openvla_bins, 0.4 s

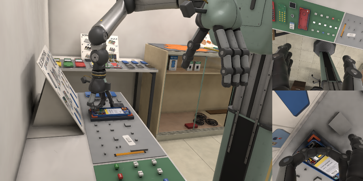R -169 83 997, -9 95 30, 46 -23 86, 0, tips 0 -8 128, 23 82 143, 0 3 130, -23 82 143. L 154 -46 491, -9 95 30, -44 -31 84, 126, tips 0 76 145, 23 -74 147, 0 -74 147, -23 -74 147. Base. Camera 1282, 9 -95 -30

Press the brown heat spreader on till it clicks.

128 133 129 128 128 128 0 128 128 128 128 127 129 128 128 128 128 127 129 128 128 128 128 128 128 255 128 128 128 128 128 128 128 128 128 128 128 128 128 128 128
